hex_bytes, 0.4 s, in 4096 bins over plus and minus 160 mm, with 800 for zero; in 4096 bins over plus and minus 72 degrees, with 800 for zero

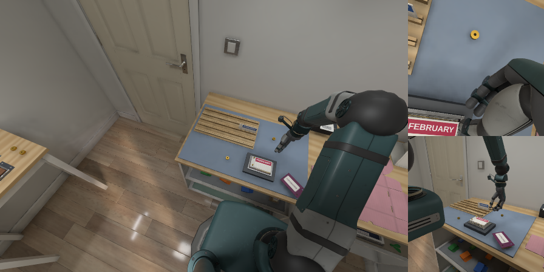R 385 746 395, -47 77 -43, 59 64 49, 15, tips 15 31 124, 21 62 125, 4 61 126. Base. Head 26 57. Camera 875, 0 84 54, 100 0 0

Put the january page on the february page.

94381B7397BF7CB78CD6C800800800800800800800800800800800800800800
